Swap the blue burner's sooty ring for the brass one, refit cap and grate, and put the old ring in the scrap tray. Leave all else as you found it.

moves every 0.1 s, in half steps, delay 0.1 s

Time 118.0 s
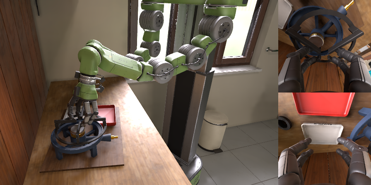C527 R431617462471595493519499402068t518458647i518542646m482541646r482459646e498587519 L445609402482595475580500440043t518529646i518470646m482469646r482529646e526570448

R492542602502508499500 L477494524i492544475m492545477r492457478
R493540600502508499500e526522552 L486494517i492544475m492545477r492457478
R493536592503506501500e527518545 L496494509i492544475m492545477r492457477
R495530583503506501500e525514539 Li492544476m492545478r492457478
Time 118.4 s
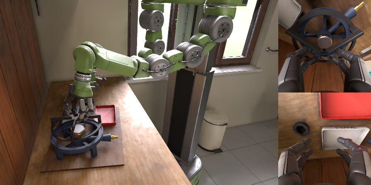C527 R429626483471596495514499401068t518458647i518542646m482541646r482459646e504592531 L441609406482595475580500440042t518529646i518470646m482469646r482529646e523567449

R495528571500506500500 Li492544476m492545478r492457478
R494522560500506500500 L503494501i492544476m492545478r492457478
R497520549 Li492544476m492545478r492457478
R500516541 Lt502472489i492544475m492545477r492457477
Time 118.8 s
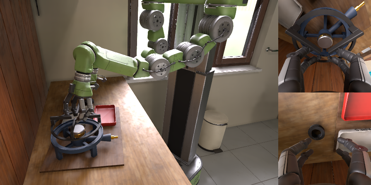C527 R427631496471596496511499401068t518458647i518542646m482541646r482459646e508595537 L441609406481595475580500440043t518529646i518470646m482469646r482529646e523567449

R499510532501502502500 Li492544476m492545478r492457478
R501506522 Li492544476m492545478r492457478
R504502512 Li492544476m492545478r492457478
Li492544476m492545478r492457478
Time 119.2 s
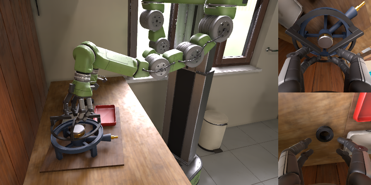C527 R427633501471596496510499401068t518458647i518542646m482541646r482459646e510596539 L441609406481595475580500440043t518529646i518470646m482469646r482529646e523567449

Li492544476m492545478r492457478
R502498499 Li492544476m492545478r492457478
Li492544476m492545478r492457478
Li492544476m492545478r492457478
Li492544476m492545478r492457478
